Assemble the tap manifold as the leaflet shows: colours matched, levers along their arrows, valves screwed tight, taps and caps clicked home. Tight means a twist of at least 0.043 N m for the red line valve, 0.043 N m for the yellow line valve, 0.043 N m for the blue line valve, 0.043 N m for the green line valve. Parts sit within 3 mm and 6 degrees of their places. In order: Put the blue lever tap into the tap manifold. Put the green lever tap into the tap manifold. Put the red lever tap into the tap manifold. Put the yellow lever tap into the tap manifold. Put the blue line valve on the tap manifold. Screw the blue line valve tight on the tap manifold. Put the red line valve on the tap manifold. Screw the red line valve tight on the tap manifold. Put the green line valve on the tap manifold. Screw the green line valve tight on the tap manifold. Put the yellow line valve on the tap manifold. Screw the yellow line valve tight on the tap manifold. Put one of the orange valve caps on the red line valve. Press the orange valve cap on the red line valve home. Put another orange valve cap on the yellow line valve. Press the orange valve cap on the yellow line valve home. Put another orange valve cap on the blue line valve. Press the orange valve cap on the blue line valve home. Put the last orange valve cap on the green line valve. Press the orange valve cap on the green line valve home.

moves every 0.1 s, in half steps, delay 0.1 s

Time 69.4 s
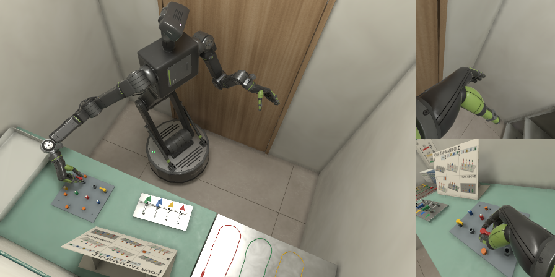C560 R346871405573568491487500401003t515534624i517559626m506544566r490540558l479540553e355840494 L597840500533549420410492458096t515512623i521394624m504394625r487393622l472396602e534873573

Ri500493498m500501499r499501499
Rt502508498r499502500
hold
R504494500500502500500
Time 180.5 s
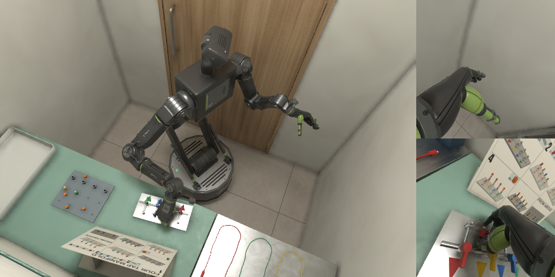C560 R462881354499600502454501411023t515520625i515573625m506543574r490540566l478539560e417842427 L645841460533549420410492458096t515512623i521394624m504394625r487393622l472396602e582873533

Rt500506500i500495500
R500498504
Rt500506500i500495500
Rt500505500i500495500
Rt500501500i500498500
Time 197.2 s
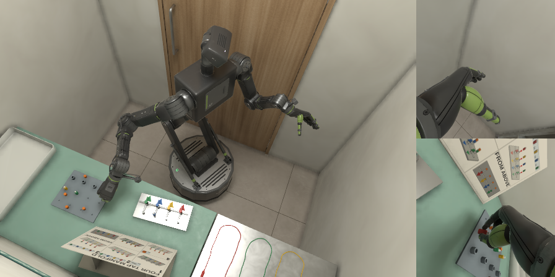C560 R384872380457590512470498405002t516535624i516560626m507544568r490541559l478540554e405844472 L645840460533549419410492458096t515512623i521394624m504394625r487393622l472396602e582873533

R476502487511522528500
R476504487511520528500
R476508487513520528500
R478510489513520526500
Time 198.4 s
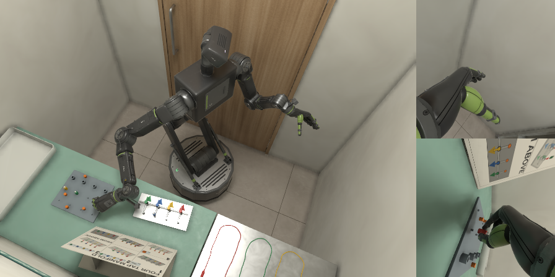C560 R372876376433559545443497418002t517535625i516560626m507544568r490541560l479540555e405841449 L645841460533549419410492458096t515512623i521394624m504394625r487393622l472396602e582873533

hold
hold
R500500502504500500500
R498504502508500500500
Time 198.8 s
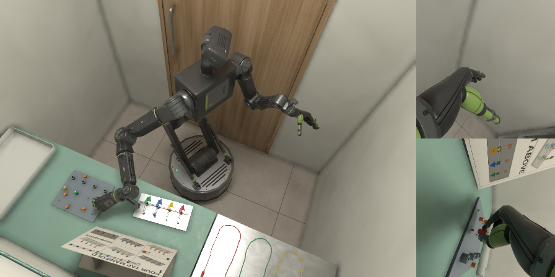C560 R372876376433559545443497418002t516535625i516559626m507544568r490541560l479540555e405841449 L645841460533549420410492458096t515512623i521394624m504394625r487393622l472396602e582873533

R498510502506500500500e498494492
R500514502
R502512502
R502508502
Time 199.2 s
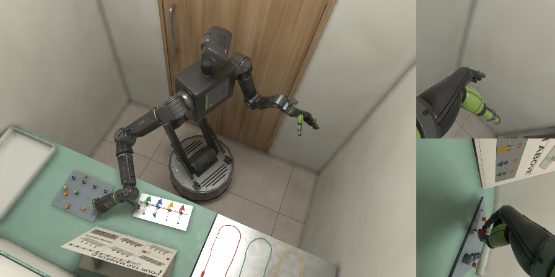C560 R372879376433558547443500418002t516535625i516559626m507544568r490541560l479540555e405840448 L645841460533549420410492458096t515512623i521394624m504394625r487393622l472396602e582873533

hold
hold
R502500502
hold
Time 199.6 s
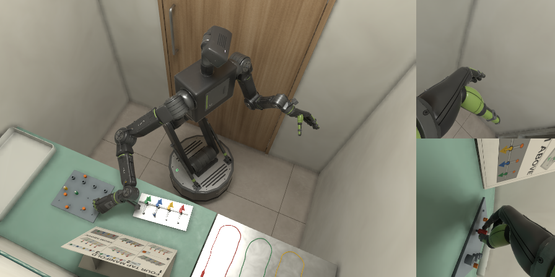C560 R372880376433558547443500418002t516535625i516560626m507544568r490541560l479540555e405841448 L645841460533549419410492458096t515512623i521394624m504394625r487393622l472396602e582873533

hold
hold
R500488502
R500480502
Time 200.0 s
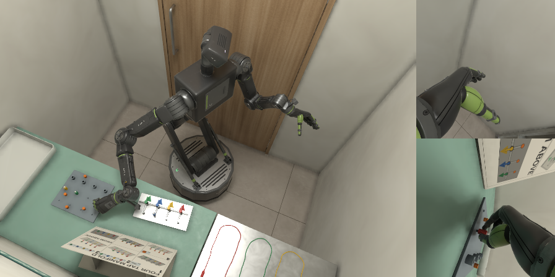C560 R372880376433558547443500418002t516535625i516559626m507544568r490541560l479540555e406841448 L645841460533549420410492458096t515512623i521394624m504394625r487393622l472396602e582873533

R500482502
hold
hold
R502496500
hold
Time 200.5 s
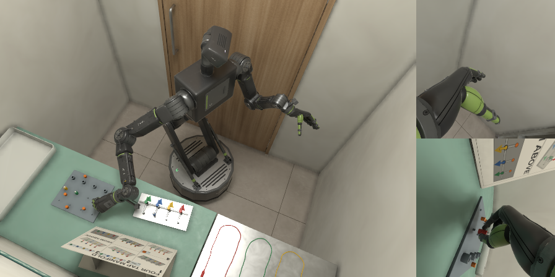C560 R372877376433558547443500418002t516535625i516559626m507544568r490541560l479540555e405840448 L645841460533549419410492458096t515512623i521394624m504394625r487393622l472396602e582873533

hold
hold
R500500502496500494500
R500502502494500490500
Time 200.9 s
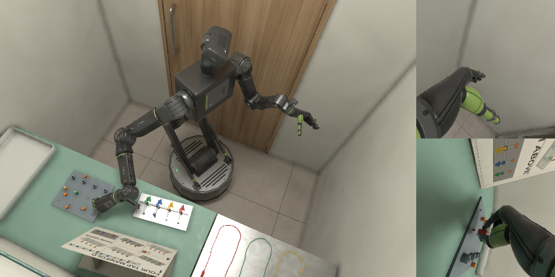C560 R372877376433558547443500418002t516535625i516559626m507544568r490541560l479540555e405840448 L645841460533549420410492458096t515512623i521394624m504394625r487393622l472396602e582873533

R500502502494500494500
R502502502
R502506502
R502506500
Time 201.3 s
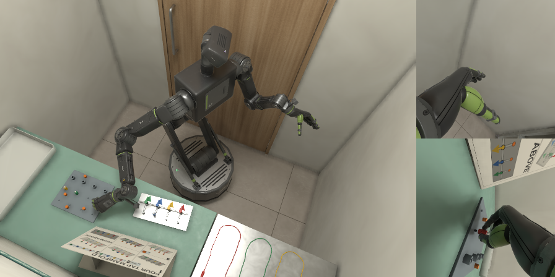C560 R372878376436562545443500418002t516535625i516559626m507544568r490541560l479540555e405841450 L645841460533549419410492458096t515512623i521394624m504394625r487393622l472396602e582873533

R502504500
hold
R500498502
hold
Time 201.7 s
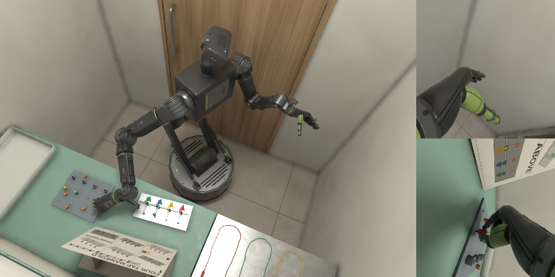C560 R372880376436562545443500418002t516535625i516559626m507544568r490541560l479540555e406842449 L645841460533549420410492458096t515512623i521394624m504394625r487393622l472396602e582873533

hold
hold
R502502502
R502504502
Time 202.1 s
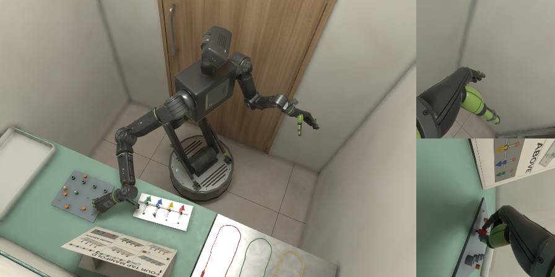C560 R372880376436562545443500418002t516535625i516559626m507544568r490541560l479540555e406841450 L645841460533549420410492458096t515512623i521394624m504394625r487393622l472396602e582873533

hold
R500500502
hold
hold
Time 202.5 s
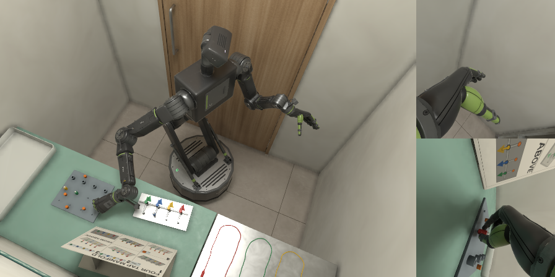C560 R372881376436562545443500418002t516535625i516559626m507544568r490541560l479540555e406842450 L645841460533549419410492458096t515512623i521394624m504394625r487393622l472396602e582873533

hold
Rt501502499i500498499
Rt500501500i500500501
Rt500498500i500502500
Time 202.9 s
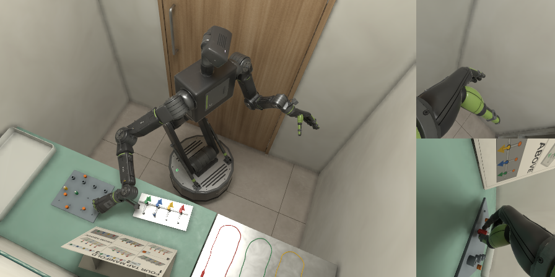C560 R372881376436562545443500418003t516534625i516559626m507544568r490541560l479540555e406842450 L645841460533549420410492458096t515512623i521394624m504394625r487393622l472396602e582873533

Rt500496500i500504500
Rt500489500i500510499m500500502r500500501l500500501
Rm500499503r500499503l500500502
Rt499494500i499506500m500499504
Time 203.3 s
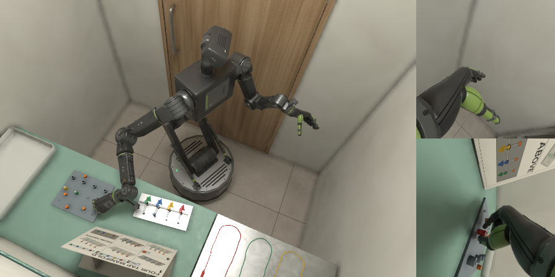C560 R372881376436562545443500418013t516527625i516566626m507544569r490541561l478540556e406842450 L645841460533549419410492458096t515512623i521394624m504394625r487393622l472396602e582873533

Rr500499503l500500502
Rm500500502
Rm499500502r500500502
R504494498l501500501
R510488494
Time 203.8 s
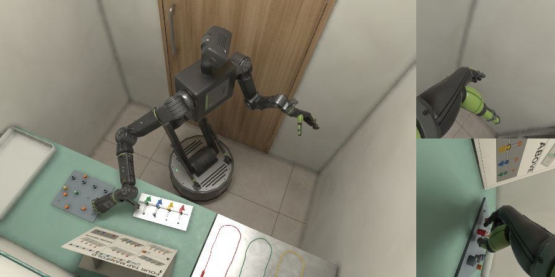C560 R372881376436562545443500418018t515523625i515570626m506543573r490540565l478540558e406842450 L645841460533549420410492458096t515512623i521394624m504394625r487393622l472396602e582873533

R518480489m500501501r500500501l500499501
R526474485l500499501
R533468481
R535466479e501486470
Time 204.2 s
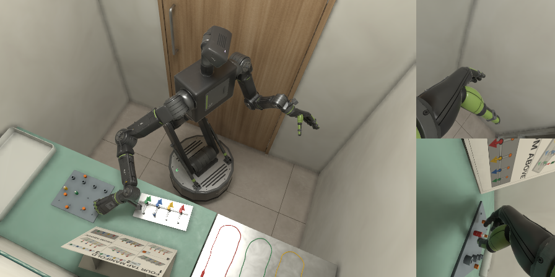C560 R376877373436562545443500418019t515523625i515570626m506543574r490540566l478539559e406841447 L645841460533549420410492458096t515512623i521394624m504394625r487393622l472396602e582873533

R529470483
R514482490
R504494498
hold
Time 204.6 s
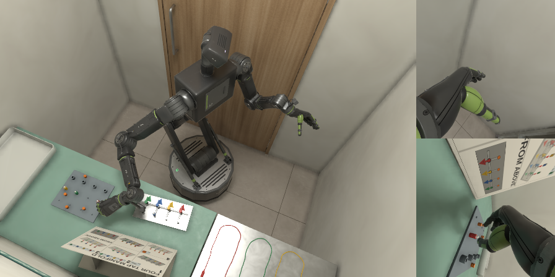C560 R381872370436562545443500418019t515523625i515570626m506544574r490540566l478539559e407839442 L645841460533549420410492458096t515512623i521394624m504394625r487393622l472396602e582873533

hold
hold
R500488504496490494500
R500480506492482488500
R496478510491476484500
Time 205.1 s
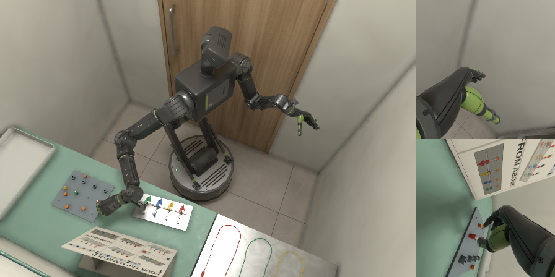C560 R381871370436565541447500415019t515523625i515570626m506544574r490540566l478539559e406839444 L645841460533549420410492458096t515512623i521394624m504394625r487393622l472396602e582873533

R492482514491472482500
R488488514493470480500
R488492514493470480500
R488494512493470480500
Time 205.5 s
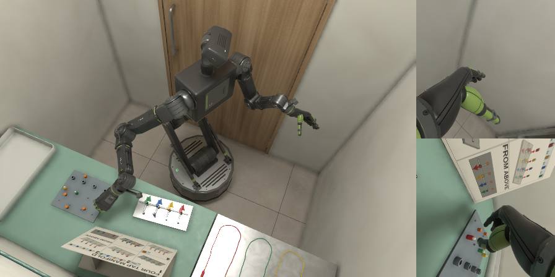C560 R379869371439576524465501406019t515523625i515570626m506544574r490540566l478539559e404841455 L645841460533549419410492458096t515512623i521394624m504394625r487393622l472396602e582873533

R490494512493470478500
R490496512495470478500
R488498514497470478500e507510532
R488498512499470478500e507510524
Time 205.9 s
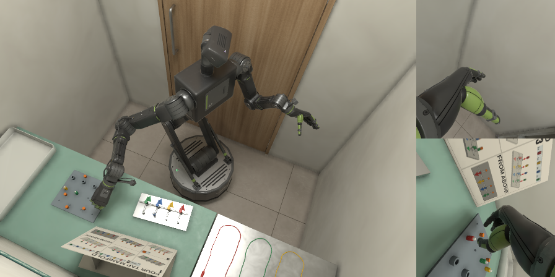C560 R377869373449586508487501401019t515523625i515570626m506544574r490540566l478539559e403842466 L645841460533549419410492458096t515512623i521394624m504394625r487393622l472396602e582873533

R488500512499470478500
R490500510499470478500e496494510
R490502510501470478500e504506494
R490502510503470478500e503504484
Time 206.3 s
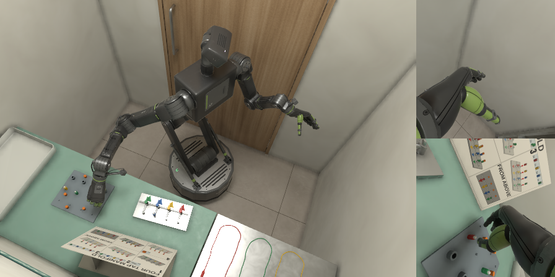C560 R374869375464593497510501400019t515523625i515570626m506544574r490540566l478539559e404842470 L645841460533549419410492458096t515512623i521394624m504394625r487393622l472396602e582873533

R490502508505470478500
R490504508507470478500
R490504506507468478500
R490504506507468480500
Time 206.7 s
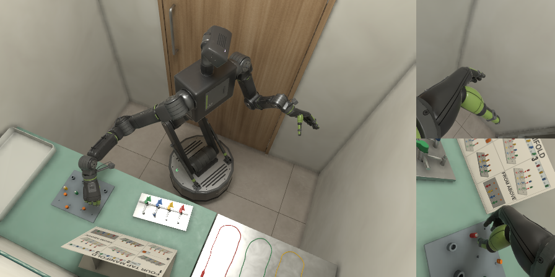C560 R372871376481598495532501405019t515523625i515570626m506544574r490540566l478539559e403841466 L645841460533549419410492458096t515512623i521394624m504394625r487393622l472396602e582873533

R492506506509470480500
R494506504511472482500
R496506502509474484500
R498504500506484490500
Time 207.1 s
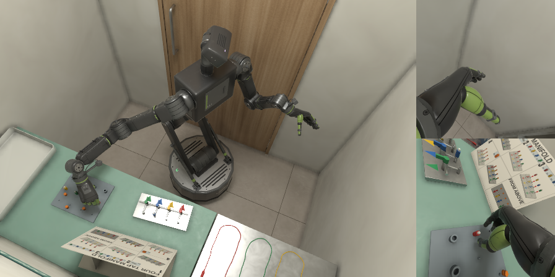C560 R371872377496600498552500415019t515523625i515570626m506544574r490540566l478539559e400835457 L644840460533549419410492458096t515512623i521394624m504394625r487393622l472396602e582873533

R500502500504492494500
R502498502
hold
hold
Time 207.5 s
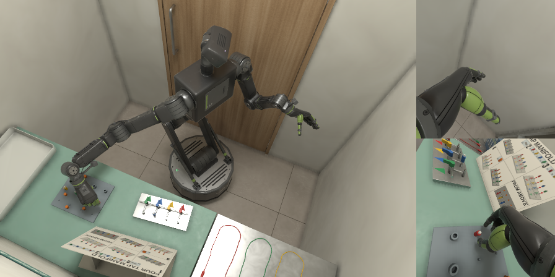C560 R370873377501600501557500418019t515523625i515570626m506544574r490540566l478539559e400832452 L645841460533549419410492458096t515512623i521394624m504394625r487393622l472396602e582873533

hold
R504516500500500502500t500502500i500498500
R506532500t501506499i501494499m500500499r500500499l501500499
R504532500t500503500i500496500m500499500r500501500l501500500
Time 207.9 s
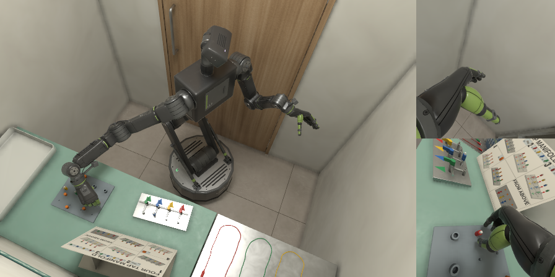C560 R371876377500600501557501418017t515524625i515570626m506544574r490540566l478539559e400832452 L645841460533549419410492458096t515512623i521394624m504394625r487393622l472396602e582873533

R502524502t500505499i500495499m500500499r500500499
R502512502t500499500i499500500m500500501r500500501
R502504502t500499500
Ri500501500
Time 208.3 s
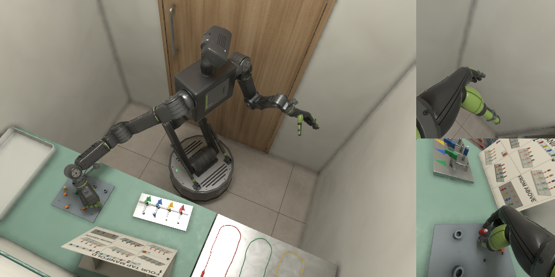C560 R371880377500600501557501418011t515528624i515566625m506543574r490540566l479539559e401835452 L645840460533549419410492458096t515512623i521394624m504394625r487393622l472396602e582873533

R502498500
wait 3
Rt500505500i500496500
R504498500
Rt500505500i500496500
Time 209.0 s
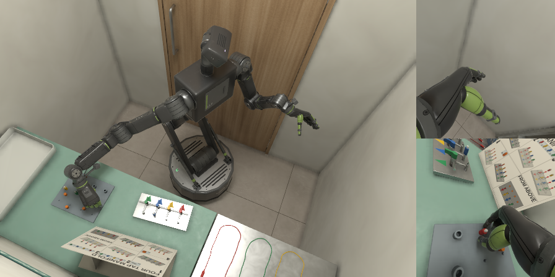C560 R371881377500600501557501418010t515529624i515564625m506543575r490540567l479539559e401835452 L645841460533549419410492458096t515512623i521394624m504394625r487393622l472396602e582873533

Rt500504500i500496500
Rt500504500i501496500
Rt500504500i501496500
Rt500501500i500499500r500500499
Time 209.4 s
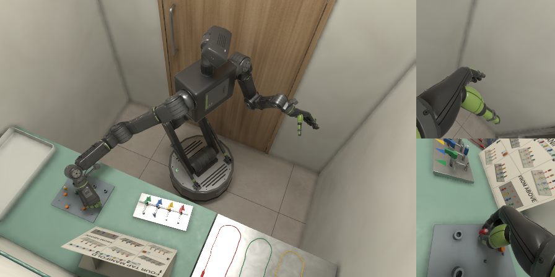C560 R371881377500600501557501418003t515534625i516560626m506543575r490540567l479539559e401835452 L645841460533549419410492458096t515512623i521394624m504394625r487393622l472396602e582873533

Rt500507498i500493498m500500498r500500498l500500499
Rt501513495i502487495m500500497r500500497l500500497
Rt502516494i503484494m500500497r500500497
R502494500m500500497r500500497l501500497
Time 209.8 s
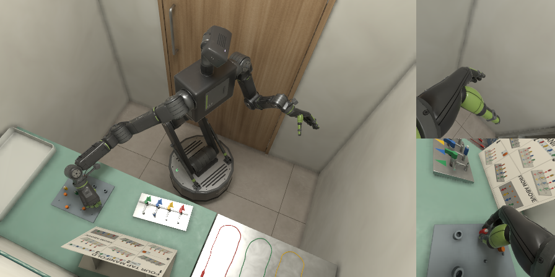C560 R371881377500600501557501418001t515535624i516559625m506543572r490540564l479539557e401835452 L645841460533549419410492458096t515512623i521394624m504394625r487393622l472396602e582873533

R502486500t501516494i502484494m500500497r500500497
R502478502m500500497r500500497l501501498
R502474502m500500497r500500497l500500498
R502478502
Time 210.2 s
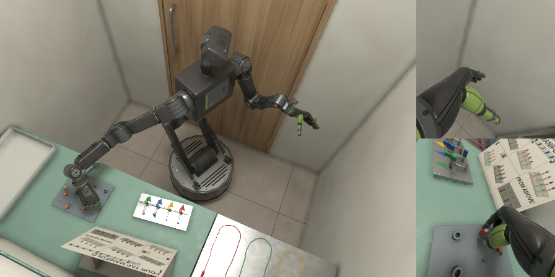C560 R371879377500600501557501418001t515535624i516559625m506544569r490540561l479540555e401834452 L645840460533549419410492458096t515512623i521394624m504394625r487393622l472396602e582873533

R502486500t502516495m500500497r500501497l500500498
hold
R502496500m500500497l500501498
hold
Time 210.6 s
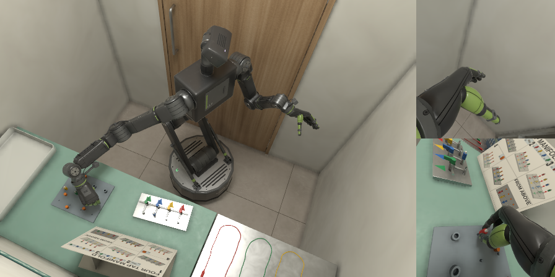C560 R371876377500600501557501418001t515535624i516559625m506544566r490540558l479540552e401833452 L645841460533549419410492458096t515512623i521394624m504394625r487393622l472396602e582873533

Rm500501498r500501499l500501499
hold
hold
R506476500500494500500m500500499r499501499l500501499
R514456498500488500500
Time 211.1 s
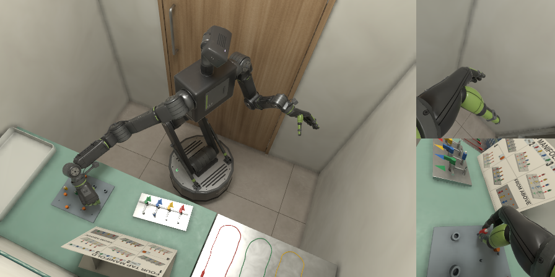C560 R371875377500600501557501418001t515535624i516559625m507545564r490541557l478541551e401833452 L645841460533549419410492458096t515512623i521394624m504394625r487393622l472396602e582873533

R540446491498480500500
R567448484498472500500
R583458479500466500500
R589468477500464500500
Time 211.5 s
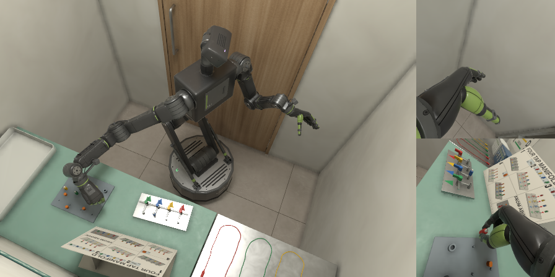C560 R381865374500600499570500429001t515535624i516559625m507545563r490542556l478542551e400831451 L645840460533549419410492458096t515512623i521394624m504394625r487393622l472396602e582873533

R591474477500464498500
R593478477500464498500
R595482475500464498500
R595486475500464498500e505488466
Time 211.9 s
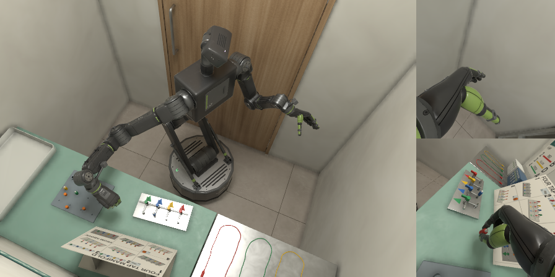C560 R401860369500600500587500451001t515535624i516559625m507545563r490542556l478542551e401831446 L645841460533549420410492458096t515512623i521394624m504394625r487393622l472396602e582873533

R595488475500464498500
R595490477500464498500
R595490475498464498500
R595492475498464498500
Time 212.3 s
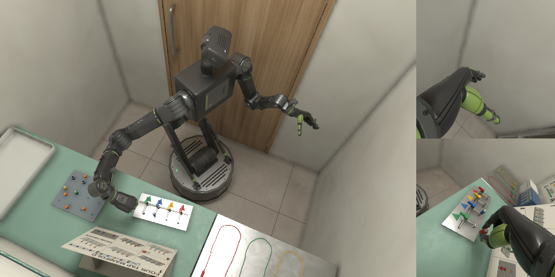C560 R419858364501600500596499473001t515535624i516559625m507545563r490542556l478542551e403829438 L645841460533549420410492458096t515512623i521394624m504394625r487393622l472396602e582873533

R595496475500464498500
R593498477500464498500
R595500477500464498500
R597502475500464496500e524438439
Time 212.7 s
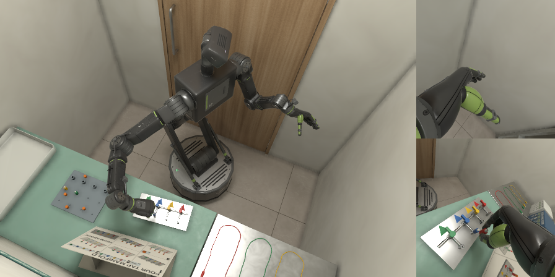C560 R442858358502600501600498503001t515535624i516559625m507545563r490542556l478542550e407823427 L645841460533549420410492458096t515512623i521394624m504394625r487393622l472396602e582873533

R593506477500464496500e528414435
R591510479500464496500
R583516481500468498500e566362422
R573520478500472498500e590394425
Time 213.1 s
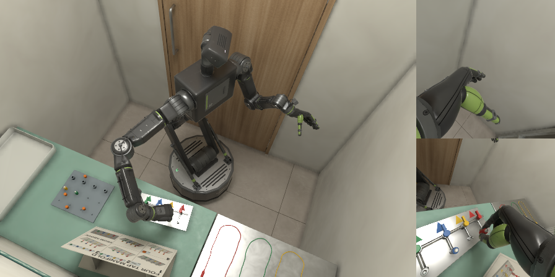C560 R461860353502600502595497530001t515535624i516559625m507545563r490542556l478542550e414804412 L645841460533549420410492458096t515512623i521394624m504394625r487393622l472396602e582873533

R558534486500476498500e584452441
R536536493498484496500e555488464
R514526498498492498500
hold
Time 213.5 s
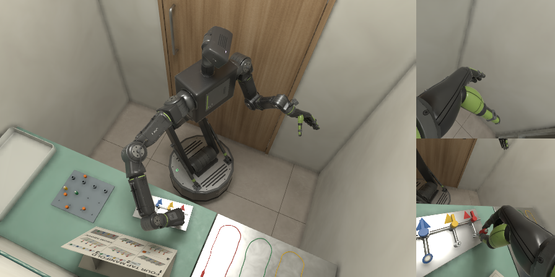C560 R471867350503600503590496544001t515535624i516559625m507545563r490542556l478542550e430790400 L645841460533549420410491458096t515512623i521394624m504394625r487393622l472396602e582874533

hold
R502498504
hold
hold
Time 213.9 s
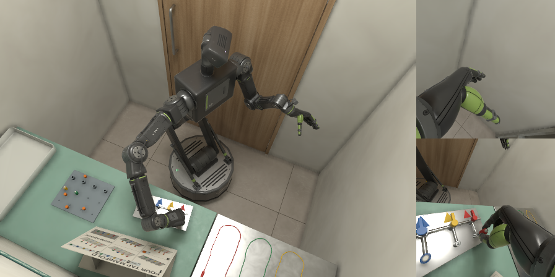C560 R472868350503600502590497544001t515535624i516559625m507545563r490542556l478542550e431790399 L645841460533549420410492458096t515512623i521394624m504394625r487393622l472396602e582873533

hold
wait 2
Rt503516494r500501500
R500496504
R498494506
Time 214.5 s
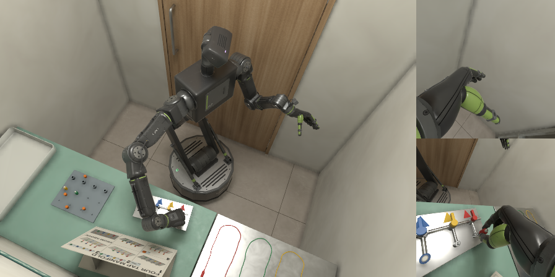C560 R472868350503600502590497544001t515535624i516559625m507545563r490542556l478542550e431790399 L645841460533549420410492458096t515512623i521394624m504394625r487393622l472396602e582873533

hold
R500496504
hold
hold
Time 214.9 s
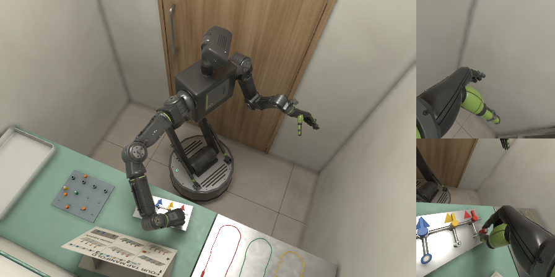C560 R471868350503600502590497544001t516536624i516559625m507545563r490543556l478542550e430790399 L645841460533549420410492458096t515512623i521394624m504394625r487393622l472396602e582873533

R502502502
R502506502498500498500
R502506502
R500504502
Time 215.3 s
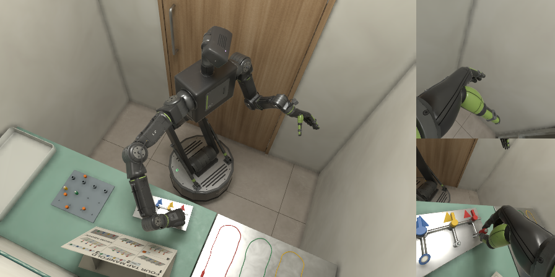C560 R472869350503600502590496544001t516536624i516559625m507545563r490543556l478542550e431791399 L645841460533549420410492458096t515512623i521394624m504394625r487393622l472396602e582873533

R500502502
R500500504
hold
hold
hold
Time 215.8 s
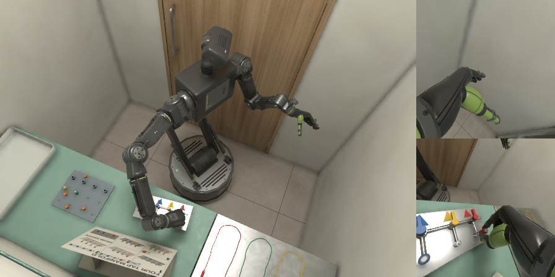C560 R472870350504600502590496544001t516536624i516559625m507545563r490543556l478542550e431791399 L645841460533549420410492458096t515512623i521394624m504394625r487393622l472396602e582873533

R502498502
hold
R502500504
R502500504
R500504504
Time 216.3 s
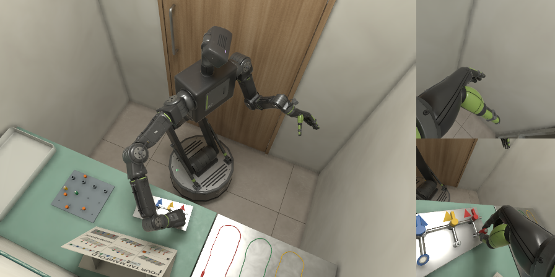C560 R472870350503600502590496544001t516536624i516559625m507545563r490543556l478542550e431791399 L645841460533549420410492458096t515512623i521394624m504394625r487393622l472396602e582873533

R500506502
Rt501516495
hold
R502498504
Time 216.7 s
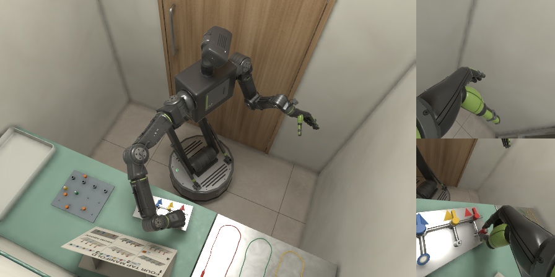C560 R472872349503600502590496544002t516535624i516558625m507545563r490543556l478542550e432792398 L645841460533549420410492458096t515512623i521394624m504394625r487393622l472396602e582873533

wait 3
R500500504500504500500
R500500504500528500500
R498500504500554500500
R498500504500564500500
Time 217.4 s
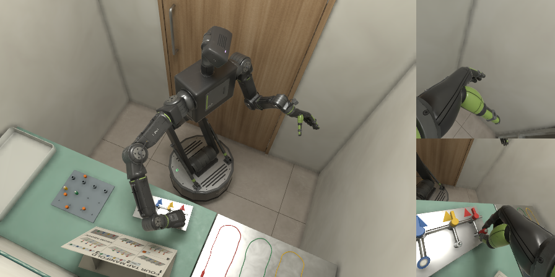C560 R472872349503600501593496536002t516535624i516558625m507545563r490543556l478542550e429792400 L645841460533549420410491458096t515512623i521394624m504394625r487393622l472396602e582873533

R498500504500560500500
R500500504500540500500
R502500502498520500500
hold
